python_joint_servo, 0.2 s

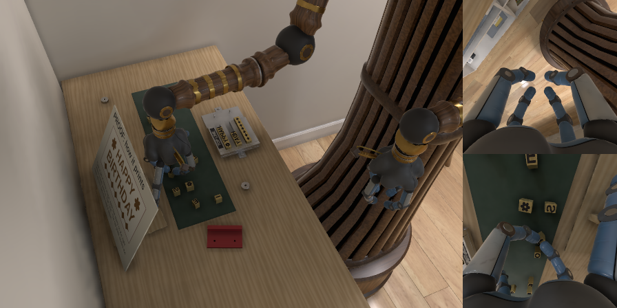R joints -31 21 25 76 -9 -94 45, 672 -102 842, 0 0 -100, 78 -63 0, 8, tips 0 -13 164, 146 0 158, 0 14 164, -143 0 161. L joints -5 -50 1 137 1 -87 94, 177 241 874, 0 0 -100, -1 -100 0, 34, tips 0 27 179, 27 0 179, 0 -27 178, -27 0 179. Torso joints 558. Base. Camera 826 638 1844, -27 -57 -78, -91 42 0
right.servo_j([-0.538, 0.368, 0.439, 1.320, -0.152, -1.649, 0.788])
right.gripper.move(0.008)
right.move_thumb(0.000, -0.013, 0.164)
right.move_index(0.146, 0.000, 0.158)
right.move_middle(0.000, 0.014, 0.164)
right.move_ring(-0.143, 0.000, 0.161)
left.servo_j([-0.087, -0.873, 0.023, 2.398, 0.019, -1.522, 1.633])
left.gripper.move(0.034)
left.move_thumb(0.000, 0.027, 0.179)
left.move_index(0.027, 0.000, 0.179)
left.move_middle(0.000, -0.027, 0.178)
left.move_ring(-0.027, 0.000, 0.179)
torso.move(0.558)
base.move(0.000, 0.000, 0.000)

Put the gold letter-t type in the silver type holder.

right.servo_j([-0.538, 0.368, 0.439, 1.323, -0.152, -1.652, 0.788])
right.gripper.move(0.000)
right.move_thumb(0.000, -0.009, 0.160)
right.move_index(0.142, 0.000, 0.161)
right.move_middle(0.000, 0.007, 0.158)
right.move_ring(-0.142, 0.000, 0.161)
left.move_middle(0.000, -0.027, 0.179)
